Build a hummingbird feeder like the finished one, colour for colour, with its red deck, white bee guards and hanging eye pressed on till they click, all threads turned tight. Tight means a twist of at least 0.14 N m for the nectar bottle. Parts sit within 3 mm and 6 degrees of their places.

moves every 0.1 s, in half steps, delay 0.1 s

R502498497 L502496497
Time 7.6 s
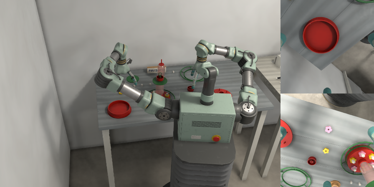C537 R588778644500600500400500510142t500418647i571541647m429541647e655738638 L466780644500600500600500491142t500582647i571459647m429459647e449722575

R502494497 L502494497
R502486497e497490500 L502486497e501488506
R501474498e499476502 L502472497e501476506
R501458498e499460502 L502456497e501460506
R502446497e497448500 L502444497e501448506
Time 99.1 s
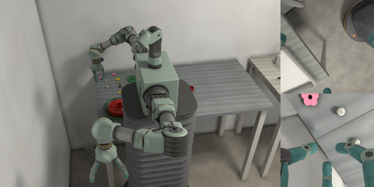C537 R415821717500600501562501422038t500472646i523513646m477513646e477728711 L461758456500600500485500599142t500582647i571459647m429459647e526691431

R503504591499546502500
R504502589499544502500
R505502582500540500500
R504500569500534500500
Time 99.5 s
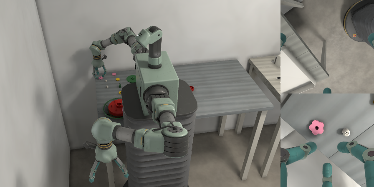C537 R415822732500600500540500409042t500471646i525514646m475514647e475730711 L461758456500600500485500599142t500582647i571459647m429459647e526691431

R502500550500526500500
R503500532500516500500
R502498514500508500500
hold
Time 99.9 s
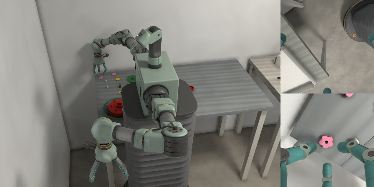C537 R415823740500600499527499404042t500471646i525514646m475514647e471734709 L461758456500600500485500599142t500582647i571459647m429459647e526691431

hold
hold
R501518498
R501540498
R502556497
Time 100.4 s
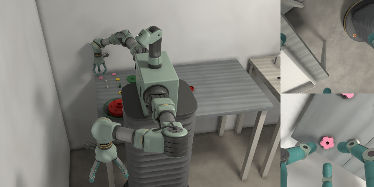C537 R415823741500600500526500404042t500471646i525514646m475514647e470734709 L461758456500600500485500599142t500582647i571459647m429459647e526691431

R502556497
R503542500
R503526500
hold
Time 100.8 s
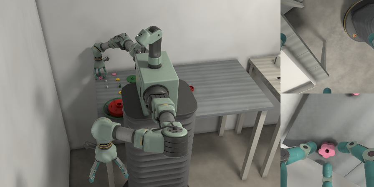C537 R415832740500600500526500404042t500471646i525514646m475514647e467740706 L460758456500600500485500599142t500582647i571459647m429459647e526691431

hold
hold
hold
Rt500503500i497498500m503498500
Rt500504500m504498500
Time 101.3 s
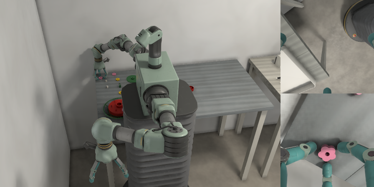C537 R415834740500600500526500404042t500471646i525514646m475514646e466741706 L461758456500600500485500599142t500582647i571459647m429459647e526691431

Rt500504500i496498500
Rt500504500i496498500m504498500
Rt500504500i496498500m504498500
Rt500504500m504498500
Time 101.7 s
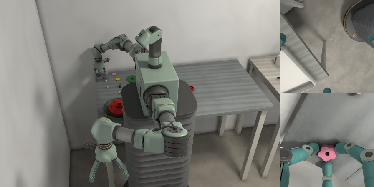C537 R415834740500600500526500404033t500476646i521512646m478512646e466741706 L461758456500600500485500599142t500582647i571459647m429459647e526691431

Rt500504500i496498500m504498500
Rt500502500i496498500m504498500
Ri498498499m503498499
Rt500502499i496498498m504498498
hold
R503498500i497498498
R503492500
R501486498
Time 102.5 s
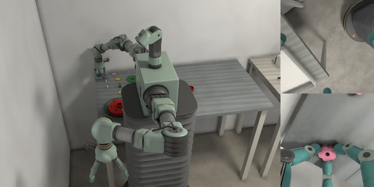C537 R415834740500600500526500404027t500478646i518511646m481511646e466741706 L461758456500600500485500599142t500582647i571459647m429459647e526691431

R502476497500498500500
R503462487500492500500
R504450472500484500500
R501448450500472500500
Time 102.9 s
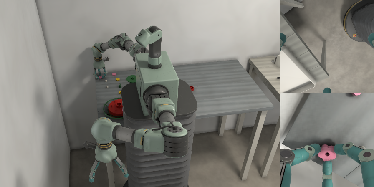C537 R415831740500600500528500404027t500478646i519511646m481511646e468739707 L461758456500600500485500599142t500582647i571459647m429459647e526691431

R501452427500462500500
R501464407500456500500
R500474396500454500500
R501480392500452500500
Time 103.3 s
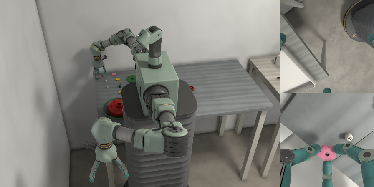C537 R415824730500600500545500411027t500478646i519511646m481511646e474732710 L461758456500600500485500599142t500582647i571459647m429459647e526691431

R499482388499450502500
R500482389499450502500
R500484386497450500500
R501484387498452499500
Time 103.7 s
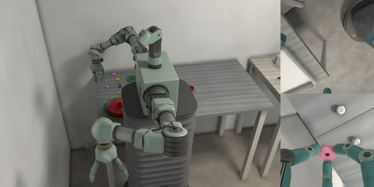C537 R415821713500600500567500426027t500478646i519511646m481511646e477728711 L461758456500600500485500599142t500582647i571459647m429459647e526691431

R501484387500452500500t500503499i497499499m503497499
R500482389500452500500
R500482389500450500500
R499482388500450500500
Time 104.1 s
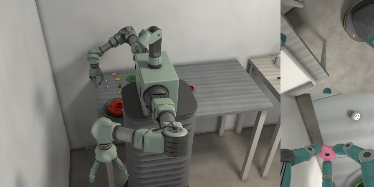C537 R414819694500600500585500447027t500478646i518511646m481511646e476729711 L461758456500600500485500599142t500582647i571459647m429459647e526691431

R500484389500450500500
R500484389498452499500e455516483
R500484389498452499500
R501484387498452499500
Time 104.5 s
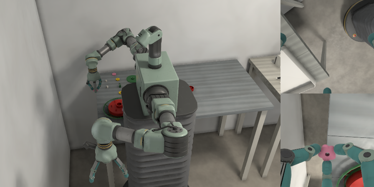C537 R414816676500600500596500473027t500478646i518511646m481511647e471732709 L461758456500600500485500599142t500582647i571459647m429459647e526691431

R500484389500452500500
R501484397500454500500
R501486410500460500500
R502488433500470500500
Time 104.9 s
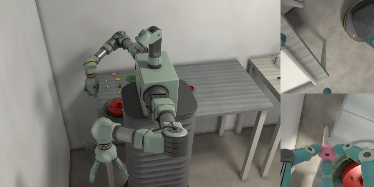C537 R414814658500600500600500500027t500478646i518511646m481511647e462735705 L461758456500600500485500599142t500582647i571459647m429459647e526691431

R501492453499480502500
R502494474497488500500
Ri498498500
hold
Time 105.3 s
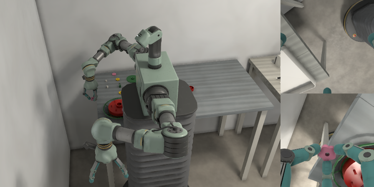C537 R414813649500600500599500514027t500478646i518511646m481511647e457737702 L461758455500600500485500599142t500582647i571459647m429459647e526691431

R502498501500500500500
hold
hold
B497500500
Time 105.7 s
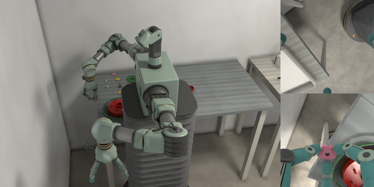C537 R414813648500600499599500515027t500478646i519511647m481511647e457737702 L461758456500600500485500599142t500582647i571459647m429459647e526691431

B487500500
B472500500
Rm504499499 B457499500
B445499500
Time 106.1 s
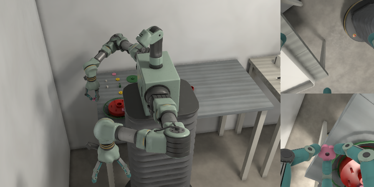C537 R419813649501600500599499515027t500478646i519511647m481511647e462737703 L465759456501600500485500599142t500582647i571459647m429459647e531691431

B438499500
B435499500
B437499500
B443499500
